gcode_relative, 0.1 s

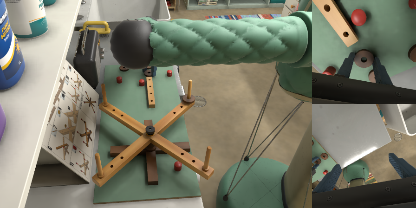R 733 -334 270, 0 0 -100, 0 -100 0, 110. L 678 -18 25, 0 0 -100, 89 -45 0, 43. Camera 399 1017 769, 17 -73 -66, -97 -24 1

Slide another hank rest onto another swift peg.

T2 G91 G1 X0.1 Y0.0 Z8.0 A0.0 B0.0 C0.0 S37.8
